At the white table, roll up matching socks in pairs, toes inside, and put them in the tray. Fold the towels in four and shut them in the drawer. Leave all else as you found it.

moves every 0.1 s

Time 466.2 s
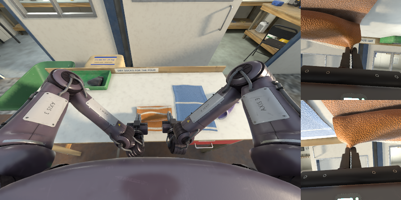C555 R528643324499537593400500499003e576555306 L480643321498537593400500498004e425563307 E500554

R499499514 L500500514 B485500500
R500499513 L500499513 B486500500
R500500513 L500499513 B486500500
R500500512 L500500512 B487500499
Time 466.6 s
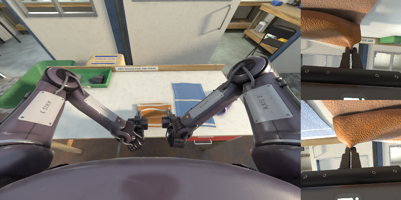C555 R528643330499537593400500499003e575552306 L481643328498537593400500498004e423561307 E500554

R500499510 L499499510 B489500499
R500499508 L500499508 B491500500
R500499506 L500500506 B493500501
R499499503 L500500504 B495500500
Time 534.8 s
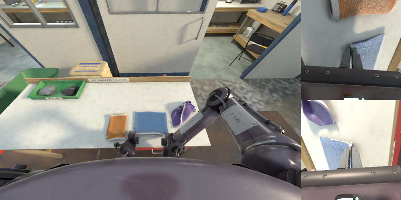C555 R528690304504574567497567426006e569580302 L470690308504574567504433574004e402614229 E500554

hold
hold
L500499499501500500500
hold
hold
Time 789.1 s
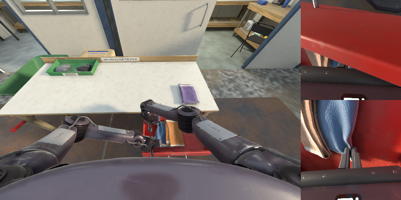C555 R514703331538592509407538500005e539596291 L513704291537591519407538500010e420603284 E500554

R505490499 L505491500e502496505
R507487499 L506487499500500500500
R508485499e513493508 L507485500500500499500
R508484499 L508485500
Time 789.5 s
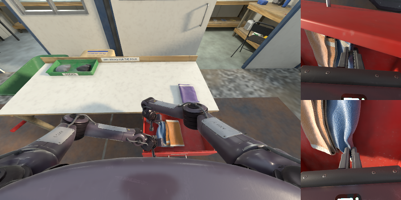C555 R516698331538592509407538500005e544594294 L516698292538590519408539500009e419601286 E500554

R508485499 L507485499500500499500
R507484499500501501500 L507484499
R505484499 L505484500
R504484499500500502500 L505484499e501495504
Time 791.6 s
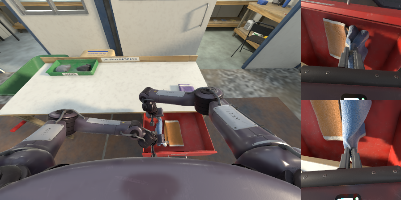C555 R515676331533594509406533500005e554580303 L515676291540590519409541499009e412595287 E500554

R494487499500500501500e495485506 L494487499
R494486499e495485505 L494487499500500500500
R494486499e495486504 L493487499
R494486499500500501500e495486504 L493486499
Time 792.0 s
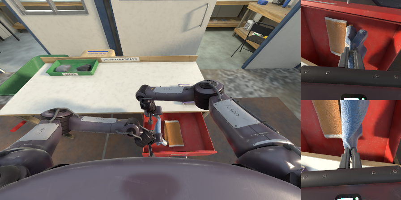C555 R512671331532594509405532500005e552574305 L512670291540589519409541500009e409592287 E500554

R494486499e495487504 L494487499
R494487499e495488503 L495487500
R495488499e496490502 L495489500
R496491499500500501500e496490502 L496491499
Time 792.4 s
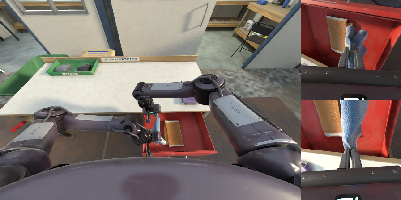C555 R509665331531595509405532500005e550568307 L509665292540589519409541499009e406590287 E500554

R497494498e496490502 L498495499
Re498495501 L500497499
hold
hold
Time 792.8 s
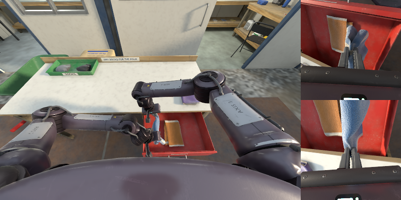C555 R509664331531595509405531499005e549565307 L509664292540589519409541499009e405589287 E500554

L500500499
hold
hold
hold
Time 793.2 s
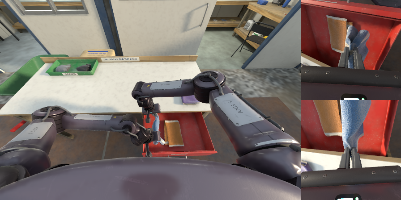C555 R509664331531595509405531500005e549565307 L509664292540589519409541499009e405589287 E500554

hold
hold
hold
hold
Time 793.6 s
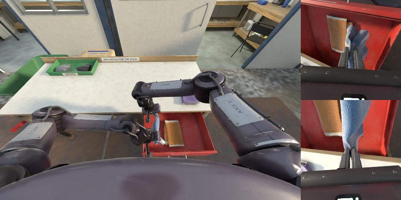C555 R509664331531595509405531500005e549565307 L509664292540589519409541499009e405589287 E500554

hold
hold
hold
hold
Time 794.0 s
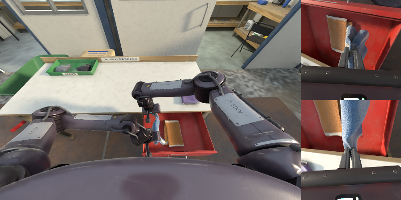C555 R509664331531595509405531500005e549565307 L509664292540589519409541499009e405589287 E500554

R504499499 L504500499
R508499499e506495501 L508500499
R515500500e510490502 L515500499
R520500500e514491502 L521500500500500500500
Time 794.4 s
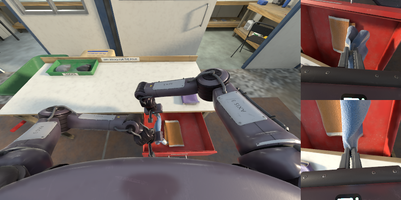C555 R513664331531595509405531500005e552563308 L513664292540589519409541499009e409590289 E500554

R525500500e521495501 L524500500
R527500500e524497500 L527500500e524511504
R528501500e524497499 L528500500e524517498
R527500500 L527500500500500499500e522519494
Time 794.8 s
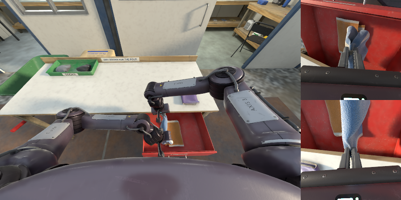C555 R524665331531595509405531500005e561561308 L525665292541589519409541500009e419596290 E500554

R527500500 L526500500e522518493
R527500500 L526500500e524513496
R527500500500501501500 L527500500e525512496
R527500500 L527500500e524513493
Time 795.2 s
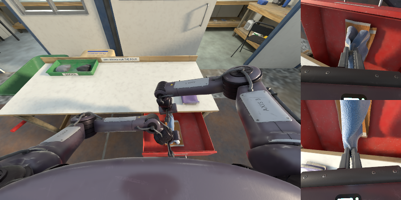C555 R537665332530595509405531500005e572559306 L537665292541589519409542500009e429603287 E500554

R527500500 L527500500
R526500500 L526500500500500499500
R526500500 L526500501
R526500501 L525501501
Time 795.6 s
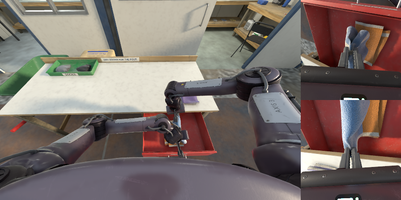C555 R548666332530595509405530500005e582558303 L548666293542589519410543500009e440606286 E500554

R524501501 L523501500
R521502500 L521502500
R515505499 L515505500e514497502
R509508500 L508508500
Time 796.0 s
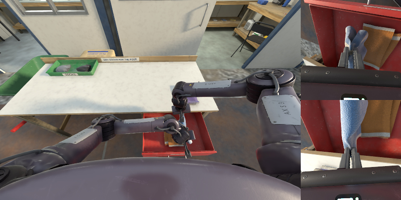C555 R556668333530595508405530500005e588558300 L556668294542589519410543500009e448605286 E500554

R504510500 L503509500
R499510499 L500510499500500499500
R496510499 L497510499
R494509499 L494510499
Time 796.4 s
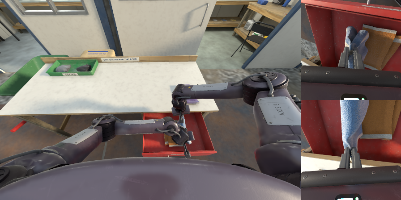C555 R557673333530595508405531500005e587561300 L557673293543588519410544500009e449605285 E500554

R492508499 L492509499
R490508499 L490508499
R488506499 L488507499
R487504499 L487505498
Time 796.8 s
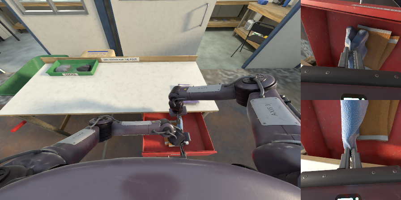C555 R552676333530595509405530500005e583564302 L552676293543588519410544500009e445606285 E500554

R485504498 L486503498e489498503
R485503498 L485503499
R485502499 L484503499
R484502499 L484502499
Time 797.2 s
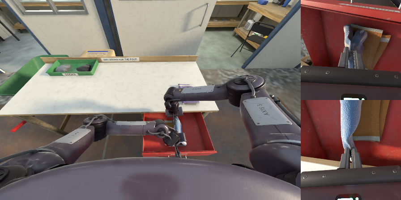C555 R546678333530595509405530500005e579566303 L546678293543588519410544500009e439606286 E500554

R484503498 L485503498
R485503498 L485504498
R485503499 L485504498
R485504499501500499500 L485505499e488497502
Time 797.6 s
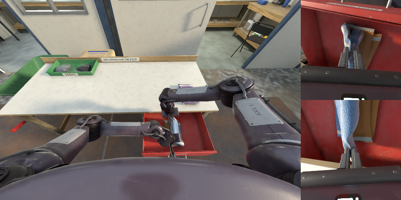C555 R540680333531595509405531500005e573569304 L540680293543588519410544500009e433605285 E500554

R485505498 L485505499e489496502
R486505498 L486504499
R487504499500500500500 L487504498
R489503498 L489504498
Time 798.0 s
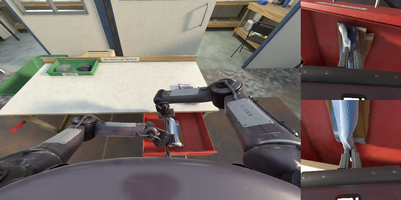C555 R534682332532594509405532500005e567571305 L534682293543588519410544500009e428604285 E500554

R492502498500500500500 L491503499
R495501499 L495501499
R498500500
L499500499
hold
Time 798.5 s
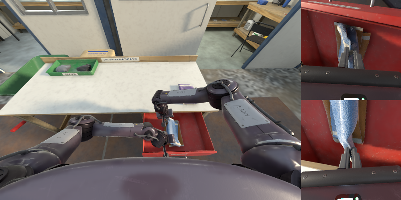C555 R532683332532594509405532500005e565572305 L532683293543588519410544500009e426604285 E500554

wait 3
R499499499
R498501499 L499501499
R496502499500500499500 L497503499
R493505498500500498500 L493505498
